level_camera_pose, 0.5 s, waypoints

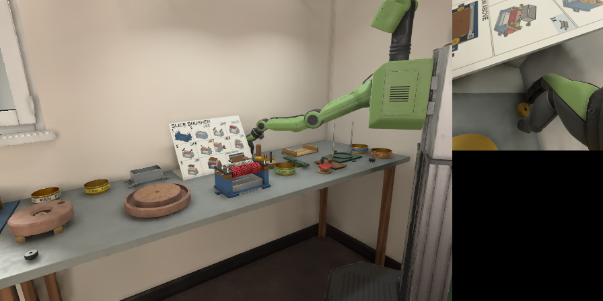R 101 414 1524, 1 96 29, -97 -7 24, 45, tips 15 17 124, 24 77 126, 6 77 126, -10 41 66. Base. Camera 438, -1 25 97, 100 5 0
R525603631501596529403493524045t500500500i500500500m500500500r500500500 B500500500

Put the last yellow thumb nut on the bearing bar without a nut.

R525605631501596529403494524039t500505500i500495500m500495500
